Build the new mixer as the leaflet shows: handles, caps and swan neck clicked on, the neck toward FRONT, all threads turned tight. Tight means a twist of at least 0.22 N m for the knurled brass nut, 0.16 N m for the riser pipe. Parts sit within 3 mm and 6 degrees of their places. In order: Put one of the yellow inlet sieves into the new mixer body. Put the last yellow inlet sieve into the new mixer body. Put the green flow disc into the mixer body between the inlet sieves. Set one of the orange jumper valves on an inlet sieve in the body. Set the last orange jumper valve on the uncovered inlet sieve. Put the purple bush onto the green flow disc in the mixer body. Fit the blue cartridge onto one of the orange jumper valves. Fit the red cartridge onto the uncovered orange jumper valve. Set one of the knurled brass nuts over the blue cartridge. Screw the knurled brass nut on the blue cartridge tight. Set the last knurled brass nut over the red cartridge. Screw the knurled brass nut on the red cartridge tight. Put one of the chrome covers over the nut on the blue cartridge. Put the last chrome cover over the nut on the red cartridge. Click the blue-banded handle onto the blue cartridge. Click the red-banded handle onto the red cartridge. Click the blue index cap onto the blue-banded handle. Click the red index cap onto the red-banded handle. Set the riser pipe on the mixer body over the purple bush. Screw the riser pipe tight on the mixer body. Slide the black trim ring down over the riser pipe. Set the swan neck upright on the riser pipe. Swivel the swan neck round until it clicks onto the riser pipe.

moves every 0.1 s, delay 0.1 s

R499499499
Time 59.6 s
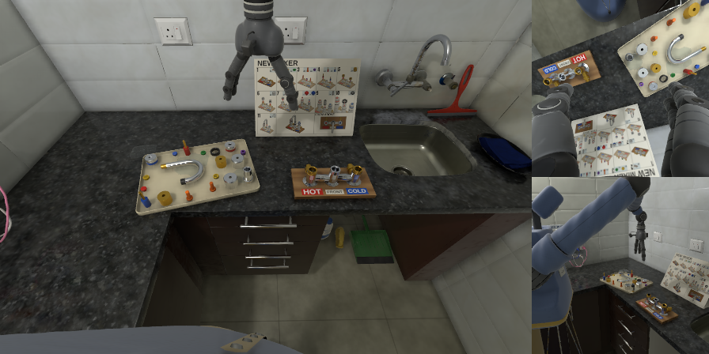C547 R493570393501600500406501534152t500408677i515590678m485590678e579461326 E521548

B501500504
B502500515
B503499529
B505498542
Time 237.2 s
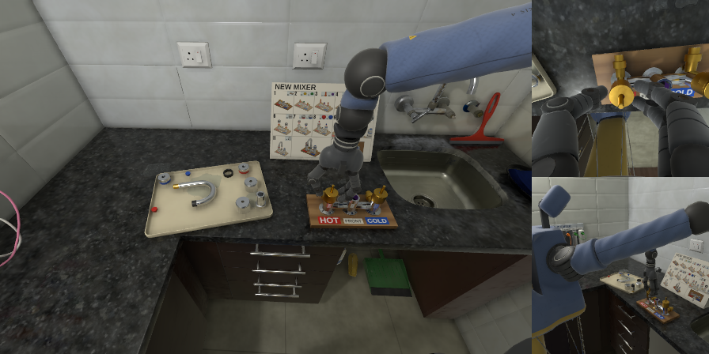C543 R547624370500600500600500504042t500467676i515531678m485531678e642496341 E494544

R500499498501452500500
R500498498500452500500e500498498
R499498498500452500500
R499498498500454500500t500505500i500496500m500495500
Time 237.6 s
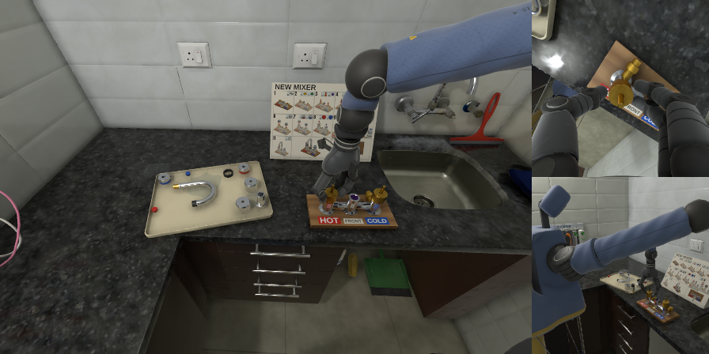C543 R547624369500600500572500569042t500467676i515531678m485531678e641495340 E494544

R500499498500460500500e500498498
R500499499500470500500i500496500m500495500
R499498499501483500500t500501500i500496500m500495500
R499498499501500500500t500499500i500496500m500499500
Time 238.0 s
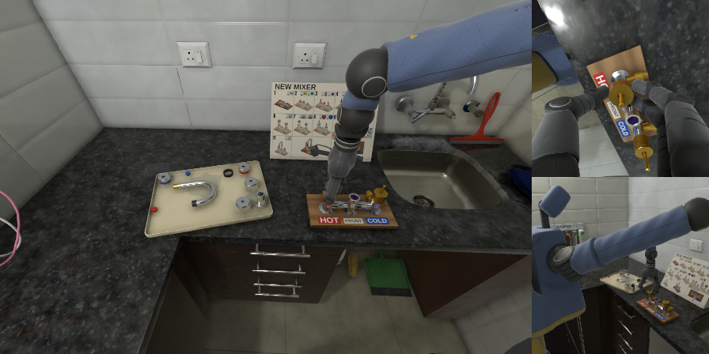C543 R547624369500600500535500594034t500471677i515527678m485527678e641493340 E494544

R499499499500518500500i500496500
R498499499499533500500t500503499i500499500m500497499e501504501
R498499499500542500500t500508498i500496499m500494498
R498499499500546499500t500513496i500493497m500490497
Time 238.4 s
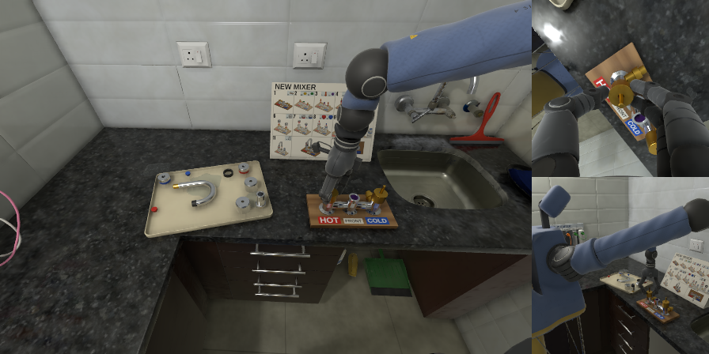C543 R547624369500600500564500577032t500471676i515525678m485526678e641494340 E494544

R499499499500547500500t500513496i500492497m500489497e503505500
R499498500500547500500i500491498m500488497
R499498500500547500500i500492498
R499499500500548500500m500489497e504506500
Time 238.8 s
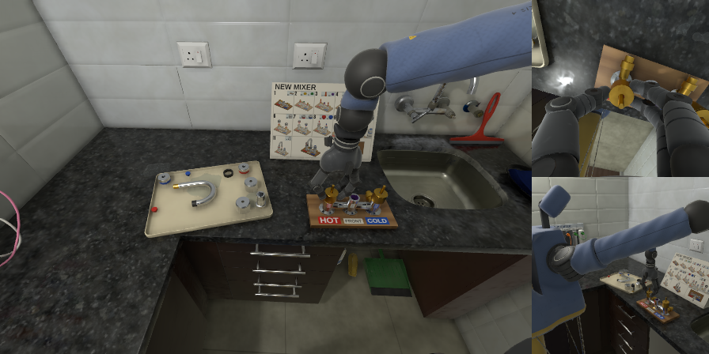C543 R547624370500600500600500508029t500473676i515524678m485526678e642497341 E494544

R499499500500549500500
R499498500500549500500e503507500
R499499500500549500500
R499499500500549500500e505506499
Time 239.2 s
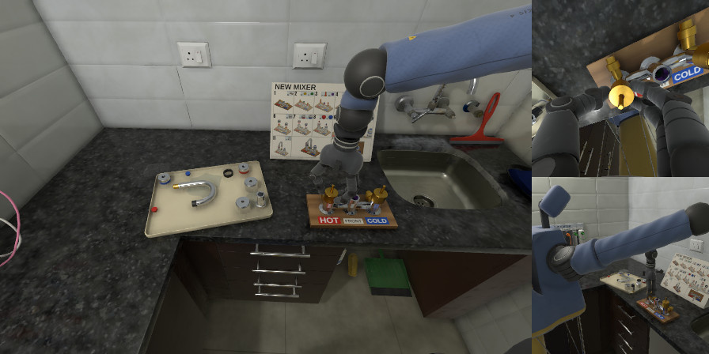C543 R547624370500600500585500447029t500473676i515524678m485526678e642498341 E494544

R500499500500549500500
R499499500500549500500e504505499
R500499500500549500500
R500499500500549500500e505505498
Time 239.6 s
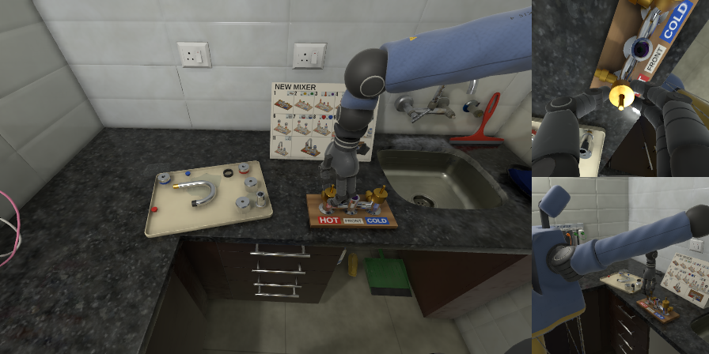C543 R547624370500600500518500402029t500473676i515525678m485526678e643500341 E494544

R500499500500549500500
R499499499500548500500e504506499
R499499499500548500500
R499499499500547500500e503505499
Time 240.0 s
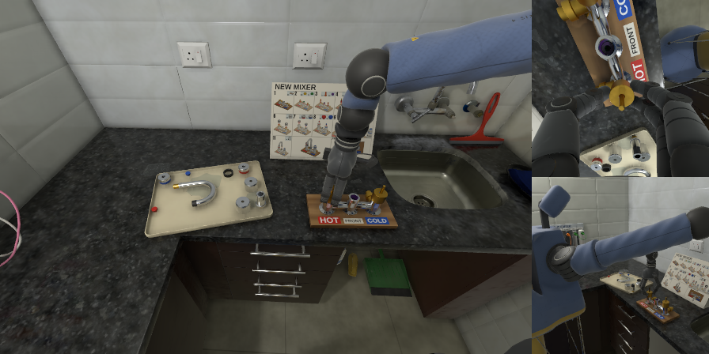C543 R548624370500600500448499415029t500474676i515525678m485526678e644502341 E494544

R499499499500547500500
R499499499500547499500
R499499499500547499500e503504500
R499499499500547500500
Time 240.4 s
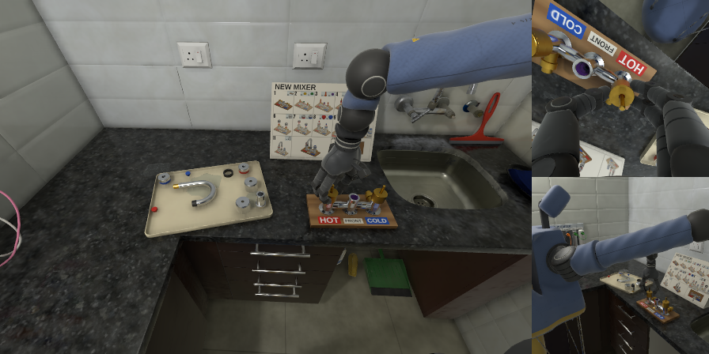C543 R548624370500600500405500469029t500473676i515525678m485526678e645503341 E494544

R499499499500547500500e505505498
R500499499500547500500
R499499499500547500500e503504499
R499499499500547500500
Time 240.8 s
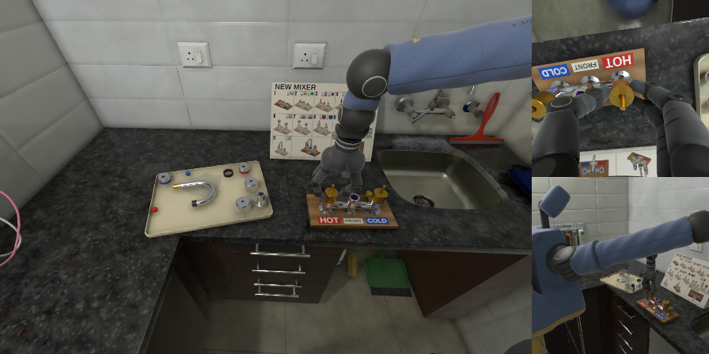C543 R548624369500600500407500538029t500473676i515525678m485526678e645504341 E494544

R499499499500547500500e502504499
R499499499500547500500
R499499499500546500500
R499499499500542500500e502505500
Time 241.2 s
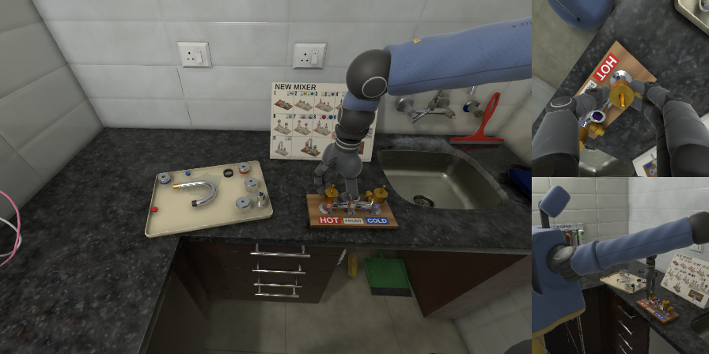C543 R547624369500600500446500584029t500473676i515524678m485525678e646505341 E494544

R499499499500535500500
R499499499500521500500
R500499499
hold
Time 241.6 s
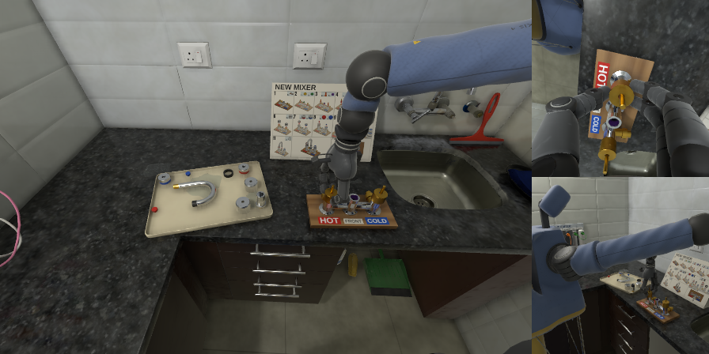C543 R547624369500600500486500599029t500473676i515524678m485525678e646507342 E494544

hold
R500499499500499499500t500505499i500496499m500494499
R500499499500498499500t500499500i500499500m500499500
R500499499500496500500t500499500i500502500m500502500
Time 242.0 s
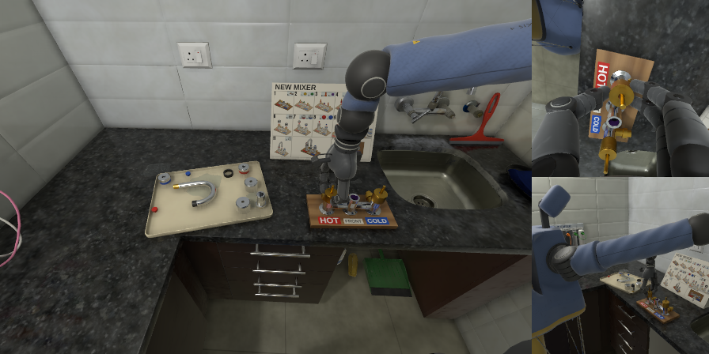C543 R547624369500600500485500599030t500472676i515525678m485526678e646507342 E494544

R500499499500493500500t500498500i500503500m500503500
R500499499500482500500t500497500i500504500m500504500e501499498
R500499499500470500500t500497500i500503500m500504500
R500498499500461500500i500503500m500503500
